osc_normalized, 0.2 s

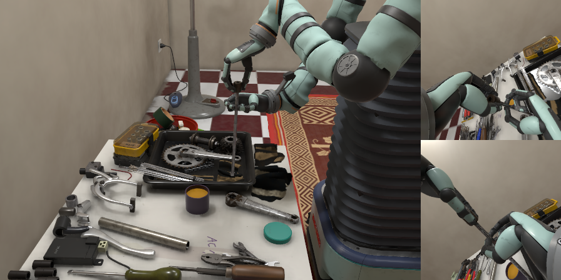R 492 80 604, 37 93 0, 93 -37 0, 0, tips 15 30 90, 16 44 91, 5 38 53. L 488 70 661, 1 1 -100, -92 -38 -1, 13, tips 12 -24 105, 18 -49 106, 3 -50 105. Camera 483 937 969, 7 -88 -46, -100 -8 0

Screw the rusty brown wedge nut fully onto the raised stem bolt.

[0.002, 0.002, -0.001, 0.000, 0.000, 0.000, 0.99, 0.000, 0.000, 0.000, 0.000, 0.000, 0.000, 0.000, 0.000, 0.000, -0.005, -0.006, -0.006, -0.008, 0.009, -0.651, 1.00, 0.000, 0.000, 0.000, 0.000, 0.000, 0.000, 0.000, 0.000, 0.000]
